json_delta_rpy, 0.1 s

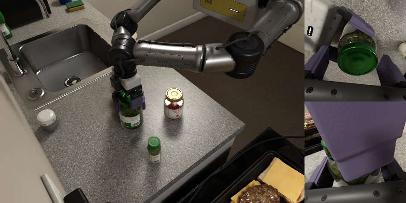R 630 15 82, 56 83 0, 83 -56 0, 81. L 630 15 137, 0 0 -100, 23 97 0, 91. Base. Camera 985 486 740, -47 -48 -74, -69 72 -3

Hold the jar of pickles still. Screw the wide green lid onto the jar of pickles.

{"right": {"grip": 1.00}, "left": {"position": {"x": -0.4, "y": 0.6, "z": 12.4}, "rotation": {"roll": -0.4, "pitch": -0.8, "yaw": 2.1}, "grip": 1.00}}
